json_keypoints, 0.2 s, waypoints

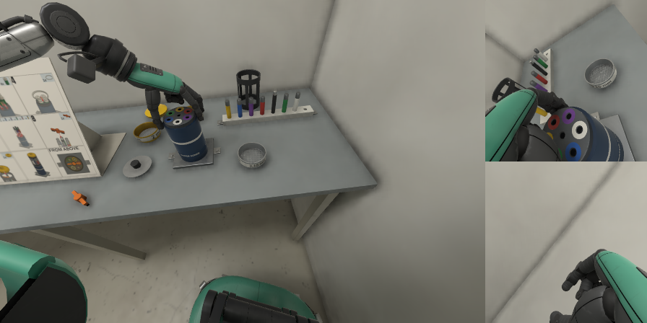R 481 -95 686, 58 0 -82, 82 -1 58, 17, tips 15 24 124, 15 70 126, 6 43 74, -10 40 66, -22 39 60. L 487 264 133, 0 1 -100, -56 83 1, 84, tips 14 2 124, 23 -98 126, 5 -97 126, -10 -43 56, -22 -42 51. Base. Head 13 38. Camera 188 19 386, 60 18 -78, 22 -97 -5
{"right": {"points": [412.2, -95.1, 783.9, 466.0, -94.9, 675.0, 496.6, -95.3, 696.5], "thumb": [15.3, 24.1, 124.5], "index": [15.4, 69.7, 125.5], "middle": [6.2, 43.2, 74.2], "ring": [-9.8, 39.9, 66.0], "little": [-21.5, 38.9, 59.9]}, "left": {"points": [486.8, 262.8, 252.5, 457.2, 307.0, 132.9, 515.8, 220.5, 132.2], "thumb": [14.3, 2.1, 124.4], "index": [23.3, -97.7, 125.6], "middle": [4.9, -97.2, 125.7], "ring": [-10.1, -43.2, 55.7], "little": [-21.8, -41.9, 50.5]}, "base": [0.0, 0.0, 0.000], "head": [0.225, 0.659]}

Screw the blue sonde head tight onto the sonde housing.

{"right": {"points": [412.0, -95.2, 783.9, 465.7, -95.0, 674.9, 496.4, -95.4, 696.6], "thumb": [15.2, 24.2, 124.5], "index": [15.3, 69.9, 125.5], "middle": [6.2, 43.3, 74.4], "ring": [-9.9, 39.9, 65.9], "little": [-21.3, 38.9, 59.9]}, "left": {"points": [486.3, 262.8, 252.1, 442.2, 296.8, 132.6, 529.3, 230.3, 131.7], "thumb": [15.3, 5.1, 124.4], "index": [23.3, -100.7, 125.6], "middle": [4.9, -100.2, 125.7], "ring": [-10.2, -43.5, 55.6], "little": [-21.5, -41.9, 50.5]}, "base": [0.0, -0.1, 0.000]}
